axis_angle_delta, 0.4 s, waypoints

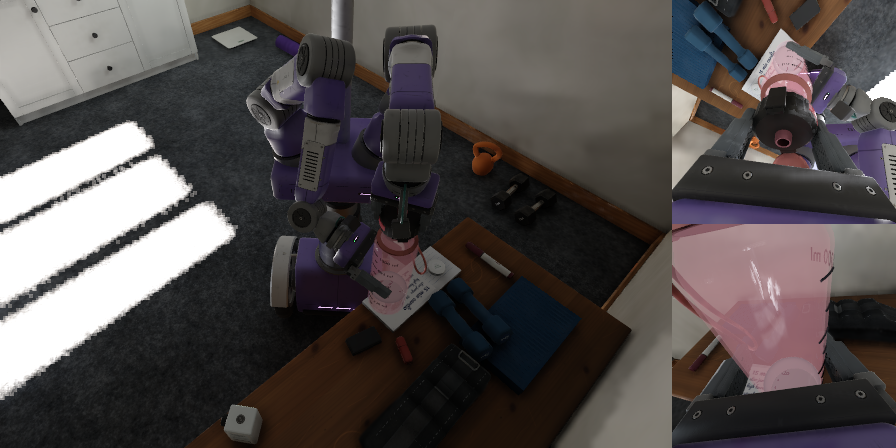R 485 138 977, 44 84 -31, 89 -46 0, 87. L 479 132 1153, -25 8 -96, -29 -96 0, 72. Camera 960 47 1691, -65 -4 -76, -6 100 0

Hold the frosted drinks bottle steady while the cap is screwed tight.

right position: -0.2 0.2 0.1; rotation: -0.01 -0.06 1.00 0.7; gripper: 7.7
left position: 0.0 0.2 -0.1; rotation: 0.05 0.06 1.00 0.4; gripper: 6.2
